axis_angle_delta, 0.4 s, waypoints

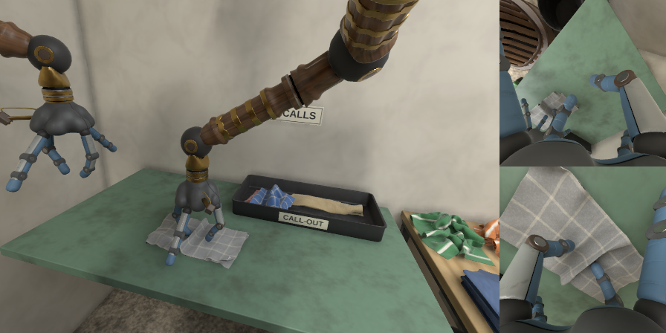R 526 90 19, 0 0 -100, 5 100 0, 49, tips 0 -33 179, 143 0 161, 0 36 179, -146 0 158. L 437 407 207, 0 0 -100, -4 100 0, 40, tips 0 30 179, 146 0 158, 0 -29 179, -146 0 157. Base. Camera -42 -196 485, 90 22 -36, 26 -96 6

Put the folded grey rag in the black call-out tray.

right position: 0.0 0.0 -0.3; rotation: -0.44 -0.41 -0.79 0.6; gripper: 3.7; thumb: 0.0 0.7 0.0; index: 0.3 0.0 -0.3; middle: 0.0 -0.6 0.0; ring: -0.1 0.0 0.0
left position: 0.0 0.1 0.0; rotation: 0.29 0.12 0.95 0.5; gripper: 4.0; thumb: 0.0 -0.1 0.0; index: 0.0 0.0 0.0; middle: 0.0 0.1 0.0; ring: 0.0 0.0 0.0
base: 0.0 -0.1 0.0
